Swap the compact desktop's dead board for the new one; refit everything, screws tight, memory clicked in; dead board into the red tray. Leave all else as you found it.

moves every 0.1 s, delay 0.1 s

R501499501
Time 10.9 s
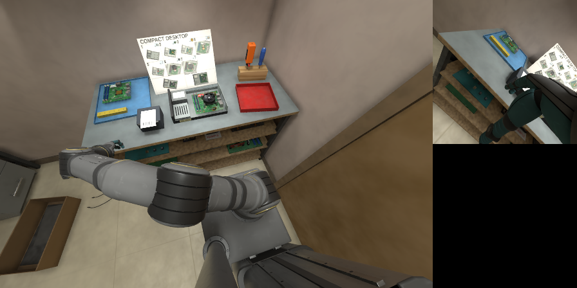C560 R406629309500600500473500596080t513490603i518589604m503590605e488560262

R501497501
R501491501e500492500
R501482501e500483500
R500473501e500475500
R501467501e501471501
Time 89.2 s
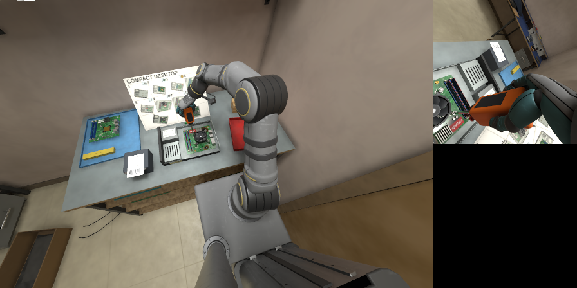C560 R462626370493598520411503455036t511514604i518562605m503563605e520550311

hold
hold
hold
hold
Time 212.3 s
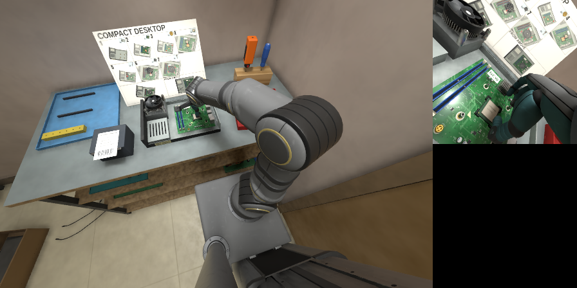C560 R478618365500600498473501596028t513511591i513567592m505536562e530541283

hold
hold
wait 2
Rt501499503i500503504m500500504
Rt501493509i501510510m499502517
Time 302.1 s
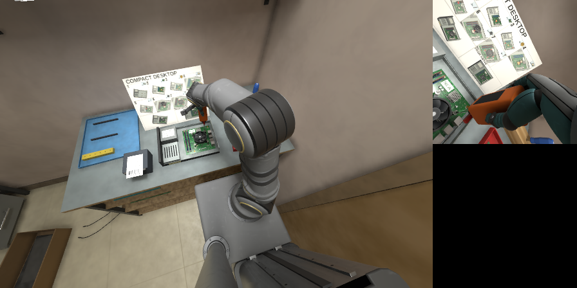C560 R480626374520598505468501595035t519514605i516563606m502562605e514541287

R500493499501485500500
R501497499500484500500t498526493i501480495
R501497499499486500500
R501496500500489500500t497526493
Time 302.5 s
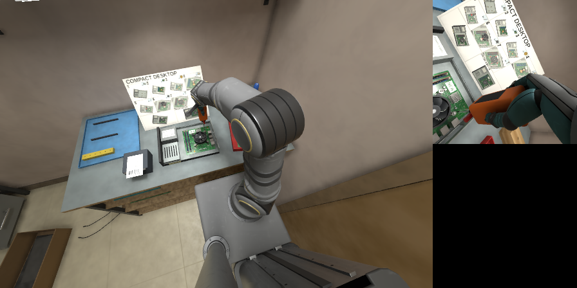C560 R479624374519598509452501588035t520514605i516563606m502561605e517540287

R501496499500493500500
Rt496527493m501492498
hold
hold
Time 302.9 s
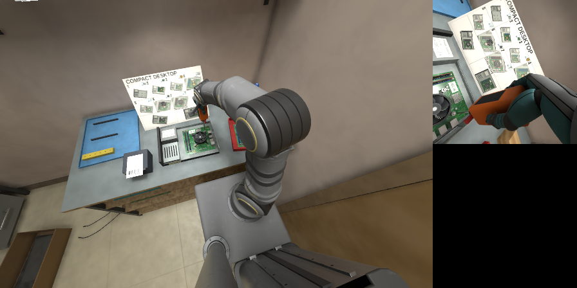C560 R479624374518598511445501584036t517514605i517563606m502562605e519540287

R501499501
hold
hold
hold
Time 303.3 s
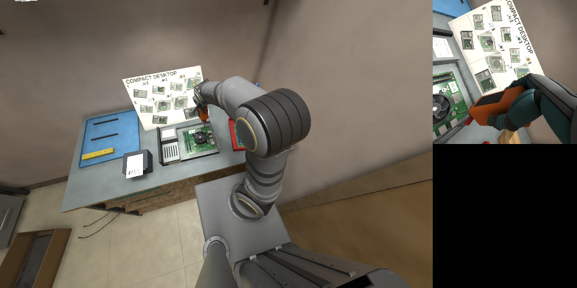C560 R479624374518598511445501584036t514514605i517562606m502562605e519540287

R501495503500503500500t500526493i500483495
R502491506500507500500t500524494i500484496m501492498
R503491511500514501500
R503494515500519501500t500523494i500485496m501493498
R504497518500522501500t500522494
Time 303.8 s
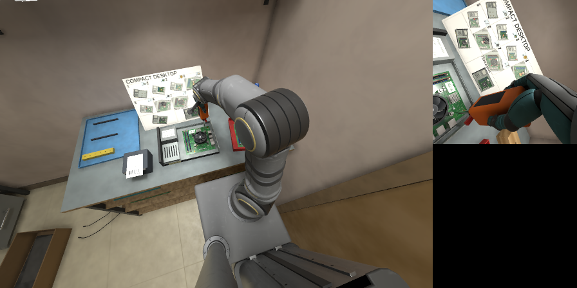C560 R480622375518598509451501587036t514514605i518562606m503562606e518540287

R504498518500523500500
R504498518500524501500t500522495i499486497
R505499519500524501500
R504501519500524501500
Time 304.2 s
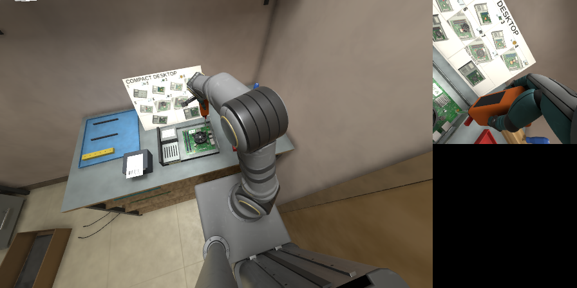C560 R481621381519598504475501597036t513513604i518562605m503563606e512542290

R504504518499522500500
R503514513500517500500
R503523508500510500500
R502526503
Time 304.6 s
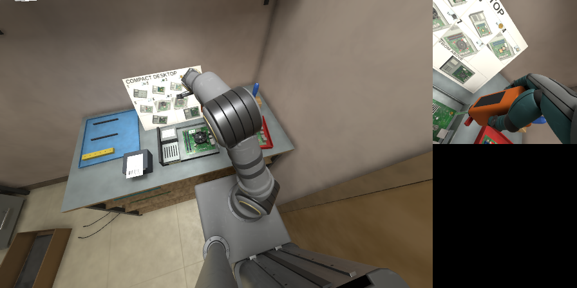C560 R482623387519598498501502600036t513513604i518562606m503563606e504546295

R502521501
R501513500
R501506500
hold
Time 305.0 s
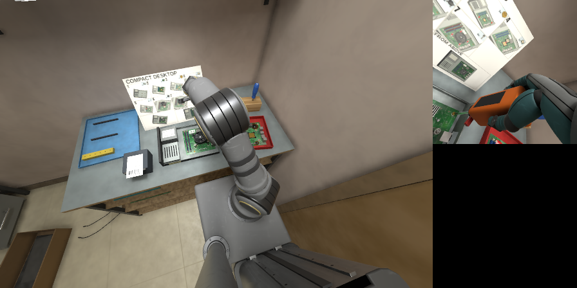C560 R482631387519598498505502600036t513513604i518562606m503563606e500549297

hold
hold
R501500502
R502503503
R502505503
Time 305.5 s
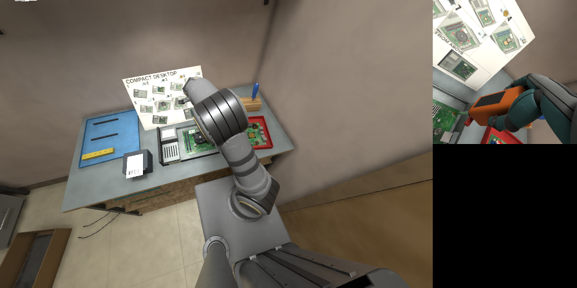C560 R482632387519598498505501600036t513513604i518562606m503563606e500549297

R501505501t502521496
R500504500
R500504500
hold
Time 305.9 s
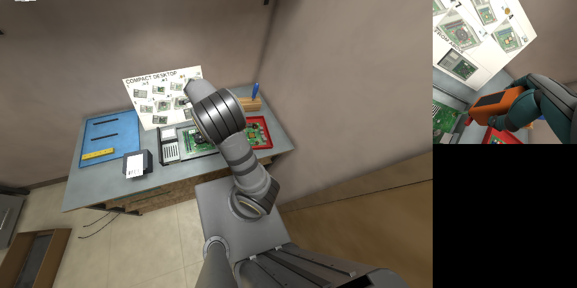C560 R482634388519598498505501600037t514513605i518562606m503563606e499550298

hold
R501500500
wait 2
R501501500t501527493i500483495m500491497
R501503500t501528492i500482495
R501504500
R501505500
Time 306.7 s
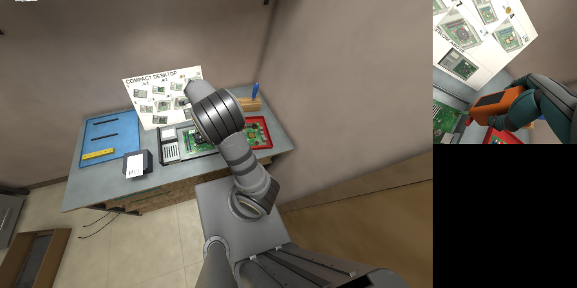C560 R482635388519598498505501600036t514513605i518562605m503562605e499550298

hold
hold
R501505501
hold
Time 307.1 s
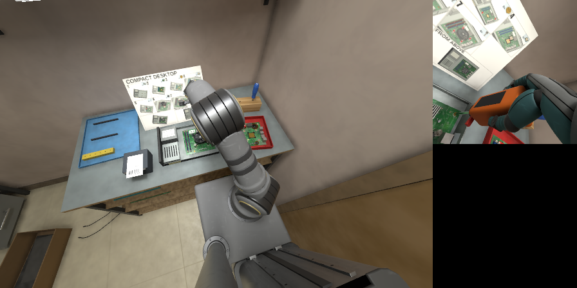C560 R482635388518598498504501600036t513513604i518562605m503562605e498550298

hold
Rt504528492
R501505500
hold
